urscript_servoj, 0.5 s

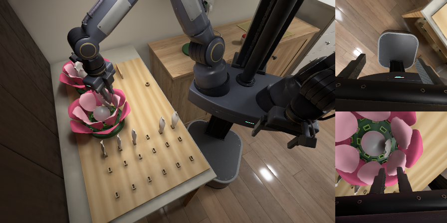R joints 30 16 -11 96 -16 59 56, 340 -500 192, -7 1 -100, -100 -1 7, 22. L joints -32 14 -2 127 -22 51 45, 301 101 203, 0 0 -100, 0 -100 0, 100. Torso joints 570. Base. Camera 666 -121 684, -55 -22 -80, -39 92 2
servoj([0.5302, 0.2778, -0.1976, 1.6746, -0.2841, 1.0374, 0.9804]) # right
rq_move(203) # right
servoj([-0.5525, 0.2471, -0.0378, 2.2212, -0.3815, 0.8911, 0.7902]) # left
rq_move(23) # left
set_torso([0.570])
set_base([0.000, 0.000, 0.0000])

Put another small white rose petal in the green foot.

servoj([0.4832, 0.1451, -0.0686, 1.9462, -0.4022, 0.8982, 0.3765]) # right
servoj([-0.5517, 0.2481, -0.0380, 2.2200, -0.3812, 0.8907, 0.7890]) # left
set_base([0.000, 0.000, 0.0004])
